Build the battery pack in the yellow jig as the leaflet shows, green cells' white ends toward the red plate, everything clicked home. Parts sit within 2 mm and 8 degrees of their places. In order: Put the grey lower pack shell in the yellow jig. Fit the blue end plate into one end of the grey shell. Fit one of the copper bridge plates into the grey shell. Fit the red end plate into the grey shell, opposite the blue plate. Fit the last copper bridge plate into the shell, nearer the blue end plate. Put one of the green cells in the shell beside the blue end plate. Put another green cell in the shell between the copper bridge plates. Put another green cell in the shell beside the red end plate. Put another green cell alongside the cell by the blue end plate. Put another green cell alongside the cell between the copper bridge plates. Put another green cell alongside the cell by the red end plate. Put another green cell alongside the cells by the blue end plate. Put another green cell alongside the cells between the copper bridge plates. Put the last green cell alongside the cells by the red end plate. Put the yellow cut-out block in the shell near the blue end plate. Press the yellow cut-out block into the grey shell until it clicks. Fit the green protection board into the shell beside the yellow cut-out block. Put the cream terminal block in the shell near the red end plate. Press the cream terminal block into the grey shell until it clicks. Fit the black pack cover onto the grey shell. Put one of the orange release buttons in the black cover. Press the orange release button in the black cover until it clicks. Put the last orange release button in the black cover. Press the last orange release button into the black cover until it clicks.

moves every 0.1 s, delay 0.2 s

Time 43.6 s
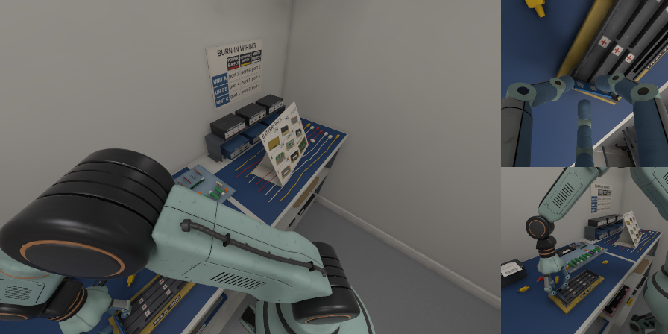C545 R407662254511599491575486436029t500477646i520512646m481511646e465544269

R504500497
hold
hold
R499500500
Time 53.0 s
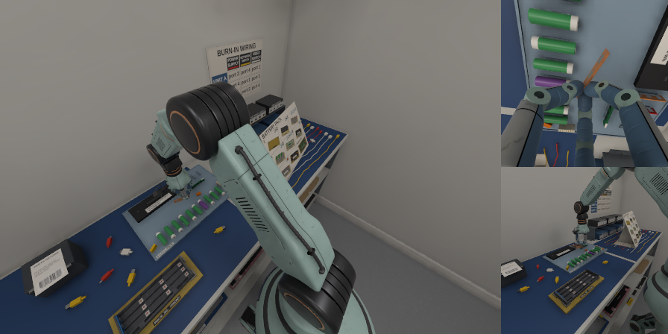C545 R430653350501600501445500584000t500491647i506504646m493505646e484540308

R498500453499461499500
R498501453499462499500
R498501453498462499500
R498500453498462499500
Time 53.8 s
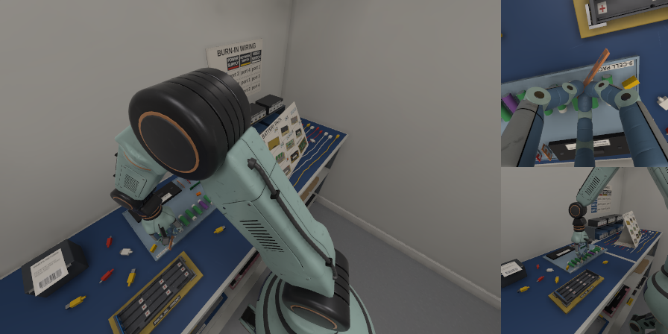C545 R429654308503600501402503480000t500491647i506504646m493505646e485531290

R498506452498466499500
R498508452498472499500
R499510464498483499500
R499510479499493500500
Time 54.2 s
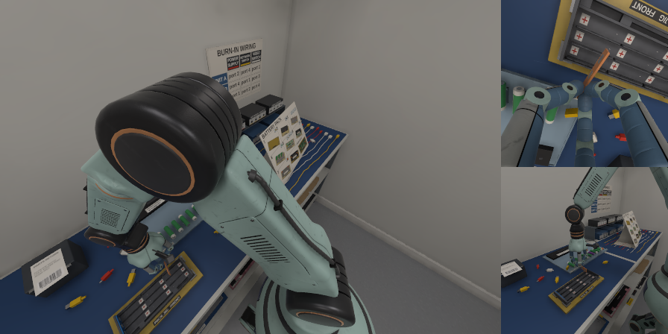C545 R428656287505600501427504432000t500491647i506504646m493505646e484530282

R499507491
hold
hold
hold
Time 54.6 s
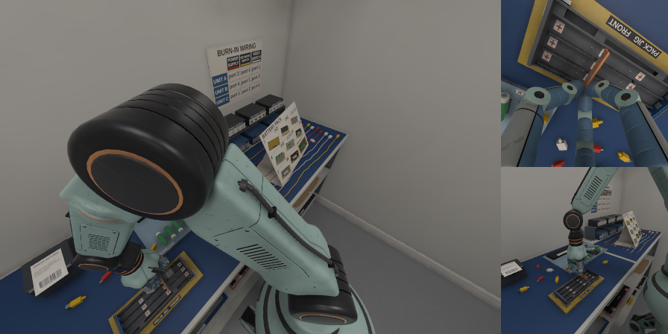C545 R428659279505600501435504424000t500491647i506504646m493505646e481531278

R500503501500500499500
R501507501501500499500
R500508500501500499500
R500507500
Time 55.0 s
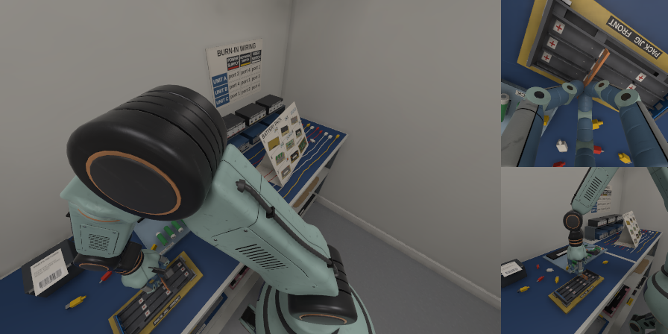C545 R428660279505600501435504424000t500491647i506504646m493505646e480531278

R500505500
R500503500
R499502501
hold
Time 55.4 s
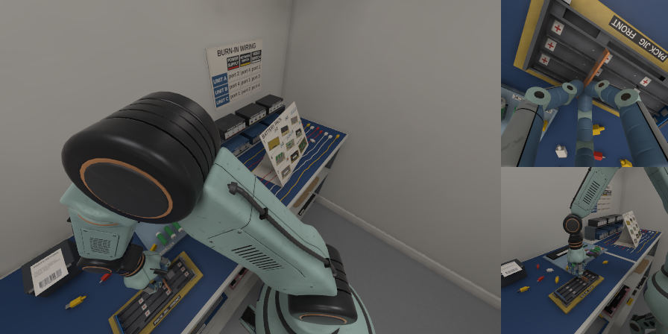C545 R428663279506600501435505424000t500491647i506504646m493505646e478533278

R500502501501500501500
R501503500502500502500
R500505499t500505497i495496496m505496496
R500506499t500497499i504501499m497501499
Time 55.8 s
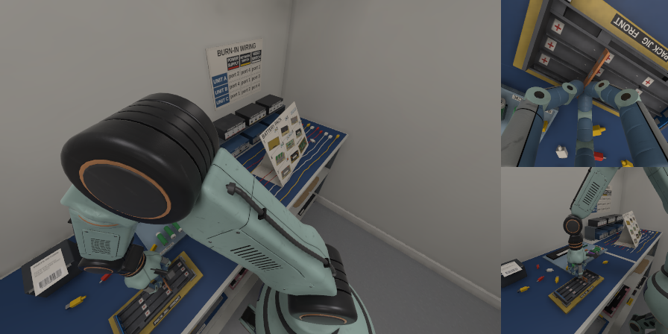C545 R428664279505600502435505424000t500491647i506504646m493505646e478533278

Rt500492500i509504501m492504501
Rt500492500i510505501m492504501
Ri508504501m491504502
Ri506503501m492504502
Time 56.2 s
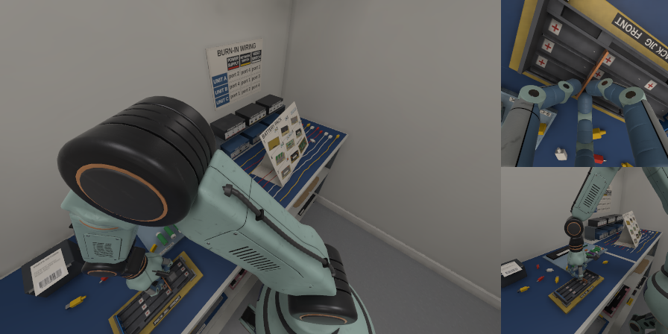C545 R428666279504600503435505425009t500485646i510506646m491506645e477534278

Ri504502501m492503502
Ri501500501m492504503
R499500501i499499500m492504503
R499494501m491504504
R499486501m490504504
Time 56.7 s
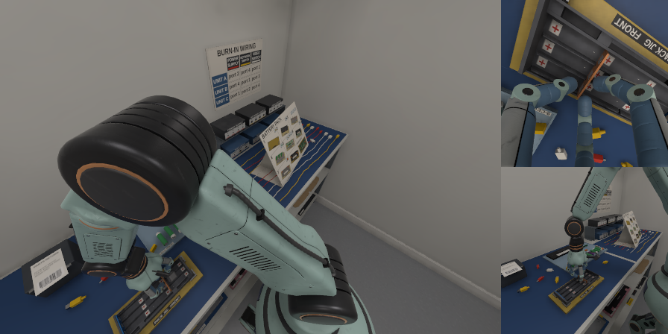C545 R428665279504600503435505424019t500482646i517510647m487508645e477534278

R500481507500502499500m498501501
R500480515500506500500m503499499
R498484528500516501500
R497488540501526501500m503498499
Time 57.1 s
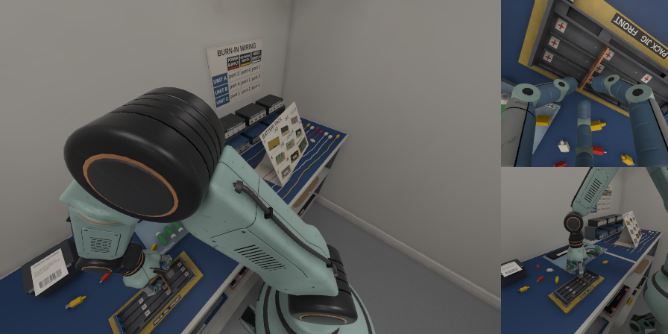C545 R428660280505600503434505425025t500482646i516509647m479512648e480531278

R497493544501533501500
R497495542501536501500
R498497541502538501500
R498498541502538501500
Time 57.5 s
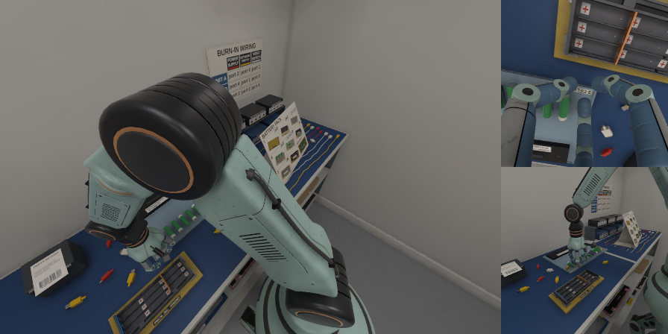C545 R427654296504600502412504453022t500481646i516509647m483510647e484530284

R498498542501538502500
R498498542501537502500
R498499542501537501500
R497500541501537501500
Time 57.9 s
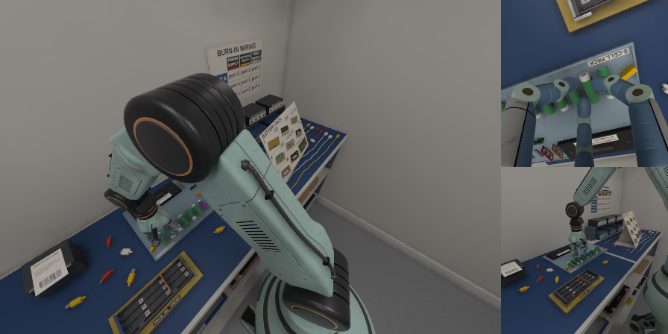C545 R425653314503600501400503510022t500481646i516509647m483509647e483533291

R497500541502537501500
R498500542502538501500
R498501541501538501500i500501500
R498501541501537502500
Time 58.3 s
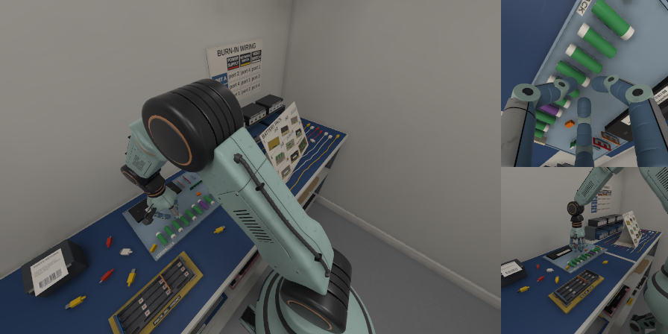C545 R424653332503600501421501562022t500481646i516509647m483509647e482537299

R498501541501537502500
R498501541501537501500
R498502541501538501500
R497502541501538501500
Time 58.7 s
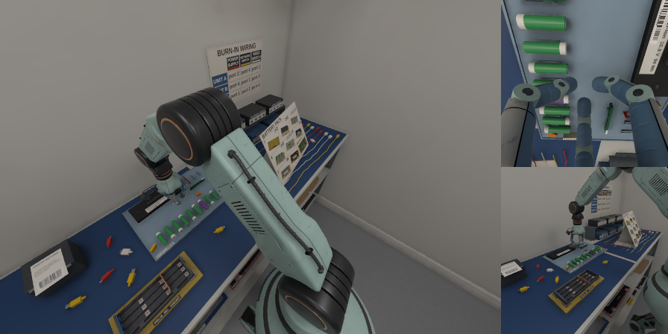C545 R423653350501600501468500595022t500481646i516510647m483509647e480543308

R497503541500537501500
R498504542500537501500
R498507542501533501500
R498509541501528501500
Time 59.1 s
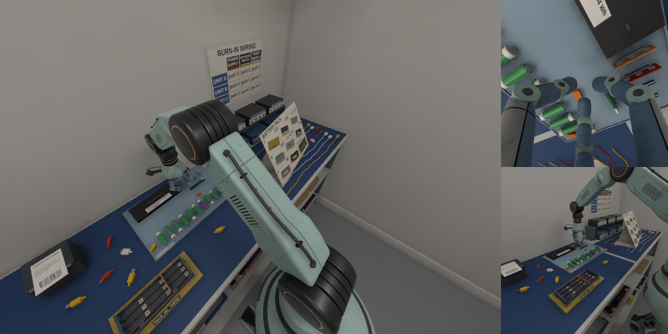C545 R421654369501600500526500597022t500481646i516510647m483509647e478552318

R498511531501518501500
R499512519501508501500
R500507508
R500502502500500500500
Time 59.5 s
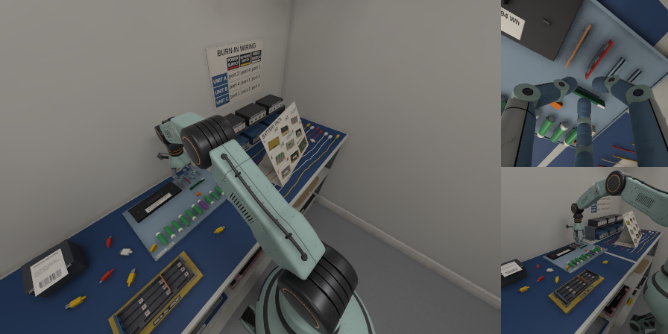C545 R420658385500600500562500578022t500481646i516510647m483509647e476565327

hold
hold
R499507500
R499514499
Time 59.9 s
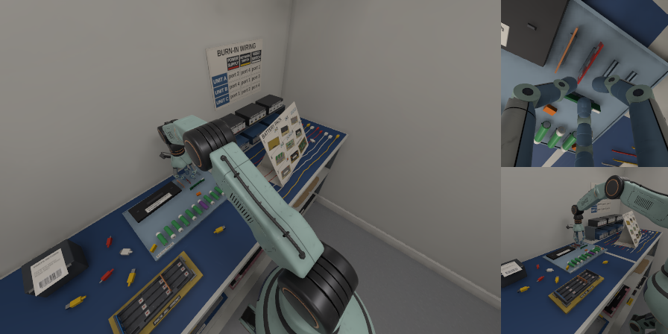C545 R420660387500600500564500577022t500481646i516510647m483509647e476567328

R499517499
R499516499501500500500
R500510500
hold
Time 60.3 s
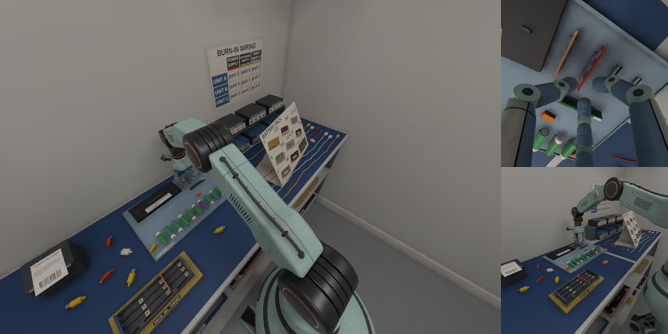C545 R420664387500600500563500577022t500481646i516510647m483509647e475570329

R500500500
Rt500504501i496497500m505497500
hold
Rt500505500i495497500m505497500
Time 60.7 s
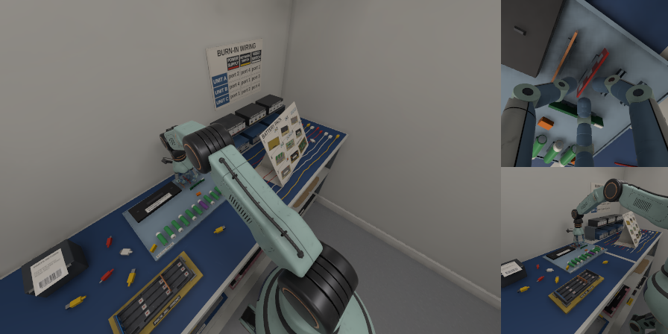C545 R420667387500600501563500577022t500482646i516510647m483509647e475571329

Rt500506500i495497500m506497500
Rt500506500i495497500m506497500
Rt500506500i495497500m506497500
Rt500501499i495497499m502499499
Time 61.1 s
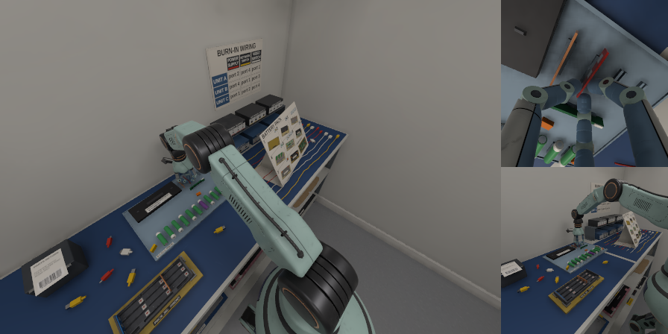C545 R420667387500600501563500577008t500488647i510506647m490506647e475570329

Rt500503498i497498498m504497498
Rt500507496i494495495m507495495
Rt500511495i491494494m511493493
Rt500511495i490493494m511492493
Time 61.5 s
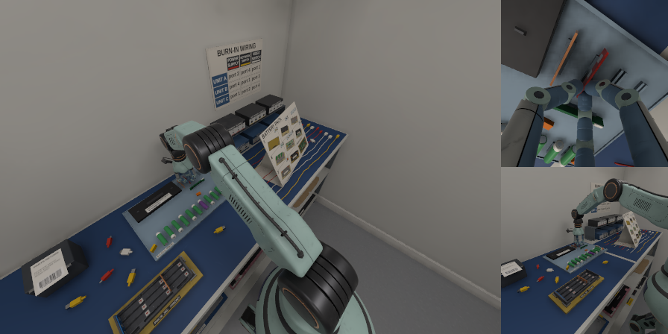C545 R420667387500600501563500577003t500490647i507505647m493505647e475570329

hold
hold
hold
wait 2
R500493500
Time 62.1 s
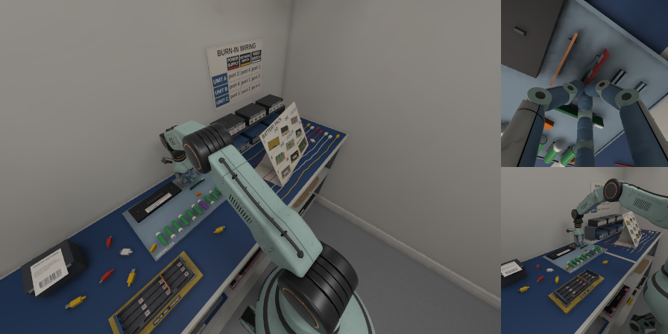C545 R420667387500600501563500577000t500491647i506505646m494505647e475571329

R500485500i491492494m509491494
R501479497500499500500
R502477491500497500500
R503480479500487499500
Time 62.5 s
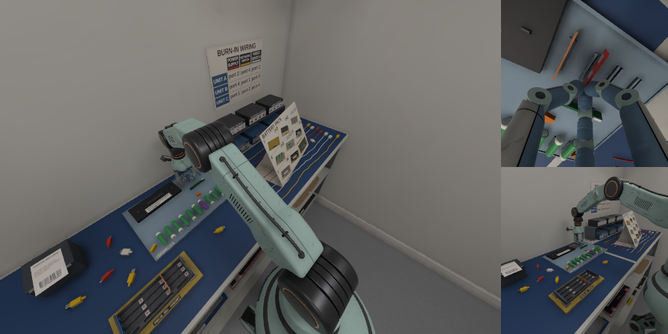C545 R420663387500600501563500577000t500491647i506505646m494504647e475569329

R506486467499476499500
R507490462499469499500
R507493462499464499500
R507496463499462499500
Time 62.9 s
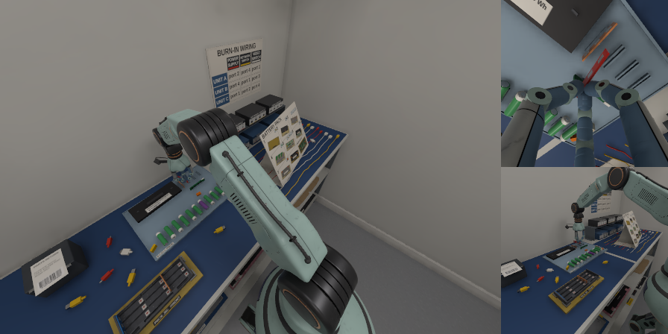C545 R422655376500600501542499591000t500491647i506504646m494504647e478558323

R506497463499463499500
R506498463499462499500
R507498463499462499500i492492494
R507498463499462499500
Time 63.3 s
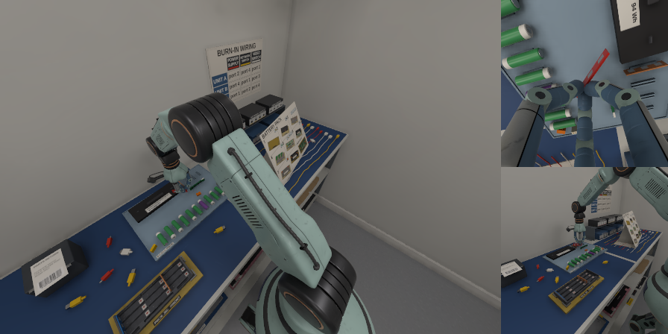C545 R425653358501600501478500598000t500491647i506504646m494504647e481544311

R507499463499462499500
R507500463498462499500
R506500463498462499500
R506500463499462500500m508491494
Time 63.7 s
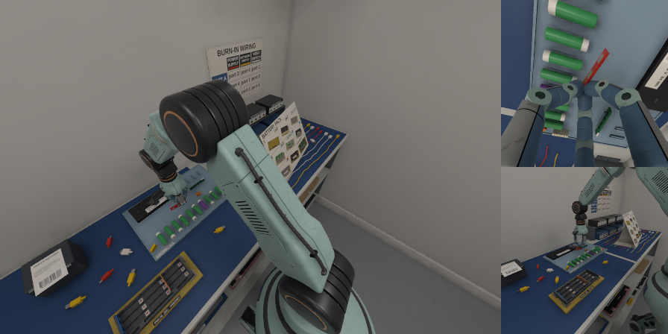C545 R428653343501600501434501575000t500491647i506504646m494504647e483538305

R507500463499462500500
R507500463498462499500
R506500463498462499500
R506501463498462499500
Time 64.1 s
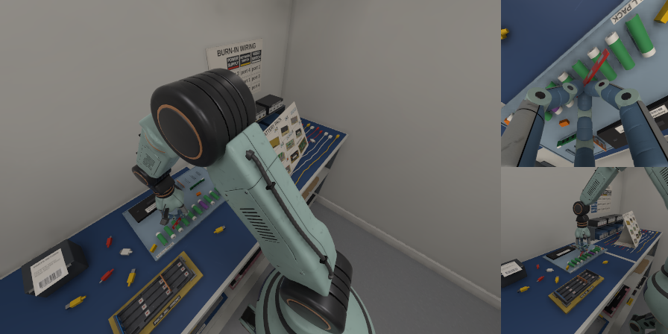C545 R432653327502600500403502526000t500491647i506504646m494504647e486533297

R507502464498462499500t500511494i493492495
R507503463498462500500
R507503463498463500500
R507505462498465500500
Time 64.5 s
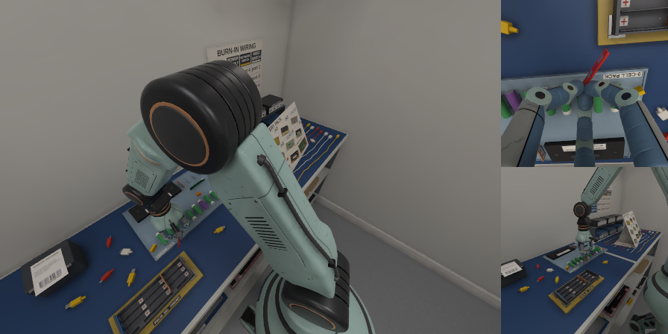C545 R435654311503600499405502467000t500491647i507504646m494504647e489529291

R507508461499469499500
R505510470499480500500
R503510482499491500500
R502507492m507491494
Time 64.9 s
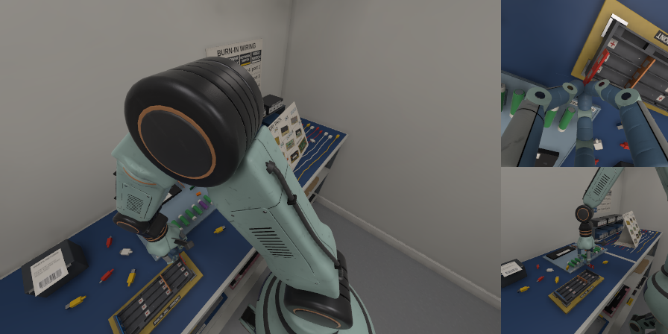C545 R438656294504600499432502427000t500491647i507504646m494504647e489527285

hold
hold
hold
R500504500501500499500
R500507500
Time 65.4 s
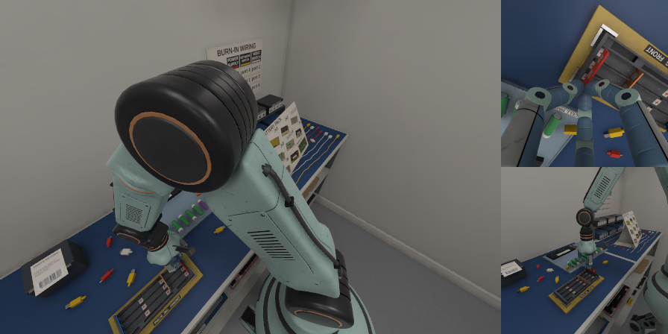C545 R439659291504600499435502424000t500491647i507504646m494504647e488527283

R500508501501500499500
R500507501
R501505501i494492495m506491495
R500503501
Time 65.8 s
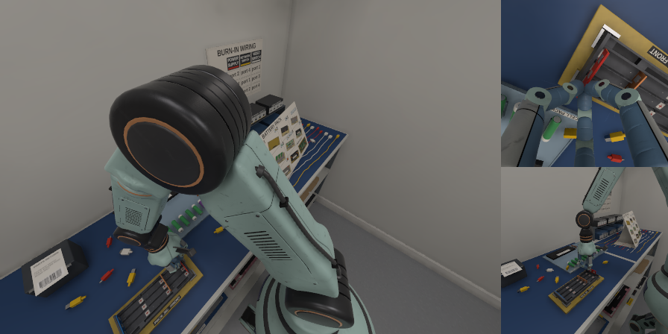C545 R439661291505600500435503424000t500491647i507504646m494504647e486529283

R499502501
R499501501501500501500
R500500501502500502500
R501500499503500503500t500509495i496494496m505493496
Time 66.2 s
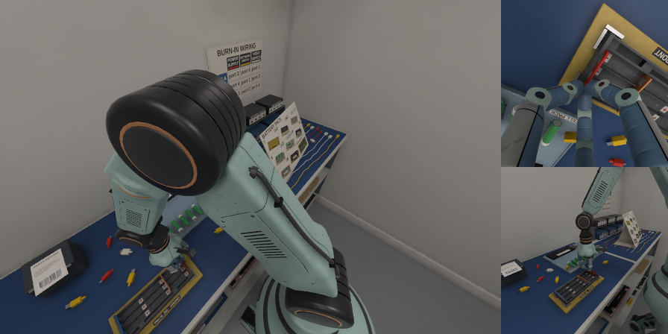C545 R439663292505600500435504424000t500490647i507504646m494504647e485530284

Rt500503499i499498499m502498499
Rt500499500i501501500m499501500
Rt500497500i503501500m497501500
Rt500495500i504502500m495502500
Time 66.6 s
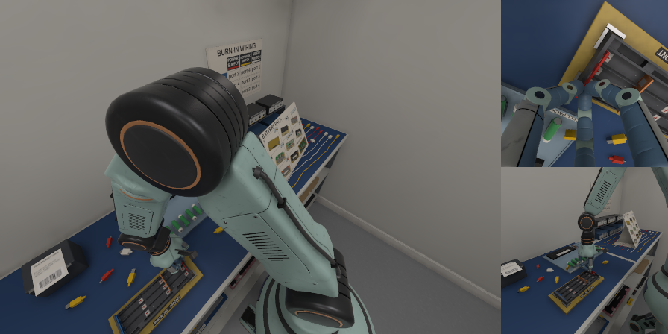C545 R439663292502600503435504424001t500490647i507504646m494504647e485529283

Rt500492499i509504500m490505500
Rt500494499i507504500m493504500
Rt500498499i504502500
hold
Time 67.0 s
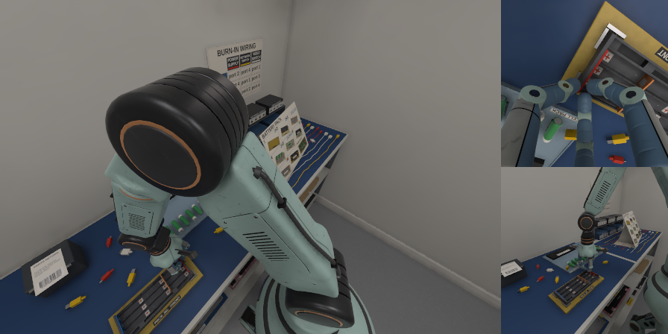C545 R439663292502600504435504424012t500484647i511507646m489507647e486529283

hold
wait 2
R500493500t500501500i498499500m503498499
R499486503t500505498i494497497m507496496
R495484515500500501500t500501500i499499500m502499499
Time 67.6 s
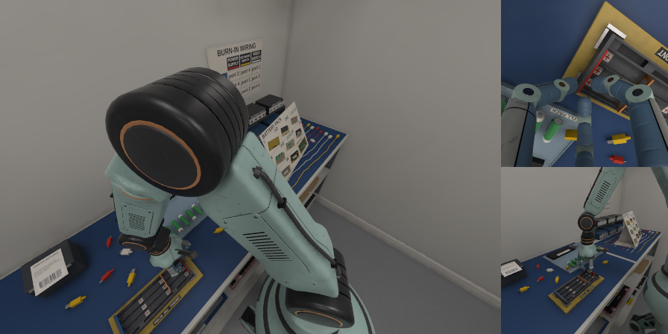C545 R439663292502600503435504424020t500482646i515509646m484509647e486528283

R490485528t500503499i496498498m504497498
R485488542t500499501i501500501m499501501
R481491554499500500500t500503499i496498498m503498499
R480494558t500498501i503502502m497502502
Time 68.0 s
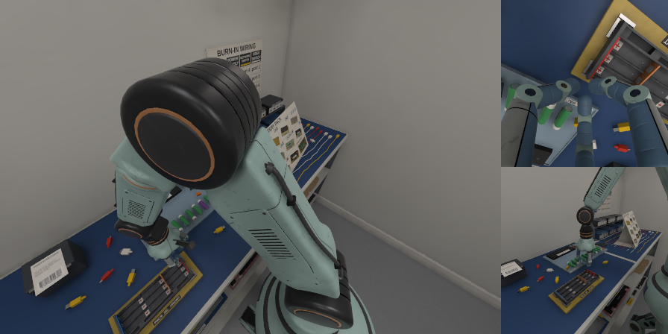C545 R436657298501600503435503424012t500485646i512507645m489507645e489527285

R480496559t500499501
R480498559i503502502
R480500559500499501500
R480501558
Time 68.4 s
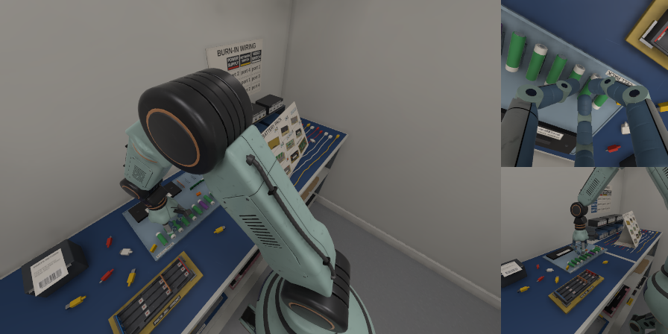C545 R428653322501600501435502424014t500484646i513507646m488507646e485533295

R480501559
R480502559
R480503558500500501500
R480505558
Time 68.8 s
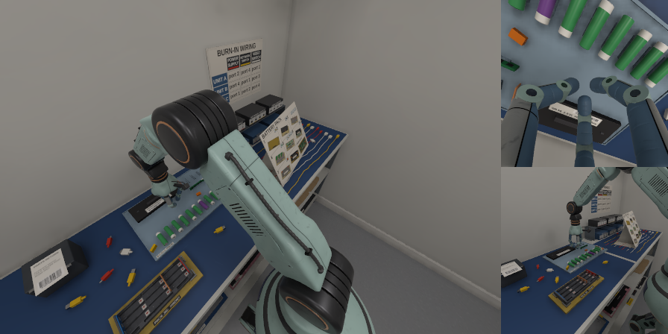C545 R418653348501600500436501423016t500484647i514508647m487508646e478544307

R480506556
R483508547
R487510537
R491511524
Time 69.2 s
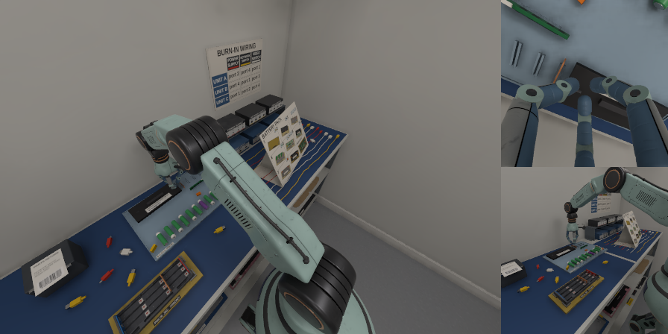C545 R409655373500600499436500423016t500484647i514508647m486508646e472564321

R495510512500500500500
R498506504
R499503501
hold
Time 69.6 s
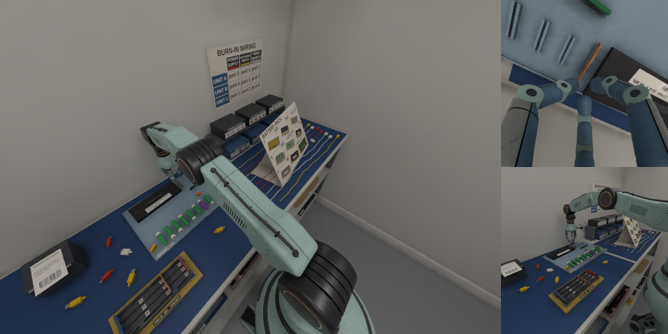C545 R405659385501600499436500423016t500484647i514508647m486508646e468581328

hold
hold
hold
R501507500
R501514500501500501500
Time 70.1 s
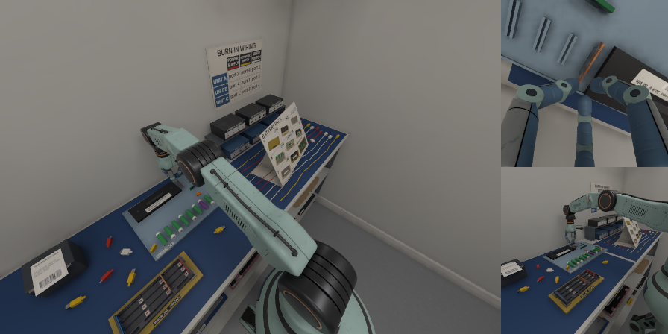C545 R405660385500600500436500423016t500484647i514508647m486508646e468582328

R501517500
R500514500
R500509500
hold
